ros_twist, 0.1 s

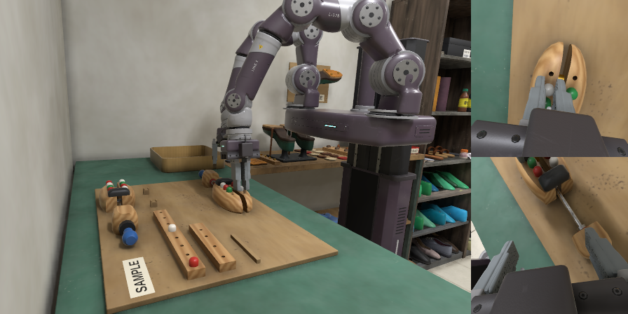R 363 -140 87, 25 59 -77, 92 -39 -1, 94. L 415 37 65, 1 17 -98, 100 -3 0, 15. Base. Camera 778 733 298, -43 -88 -19, -90 44 3

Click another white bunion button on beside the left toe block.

right_twist: {linear: {x: 0.003, y: -0.001, z: -0.002}, angular: {x: 0.00, y: 0.00, z: 0.00}}
right_gripper: {position: 0.094}
left_twist: {linear: {x: 0.003, y: -0.001, z: 0.028}, angular: {x: 0.00, y: 0.00, z: 0.00}}
left_gripper: {position: 0.000}
cmd_vel: {linear: {x: 0.000, y: 0.000}, angular: {z: 0.00}}
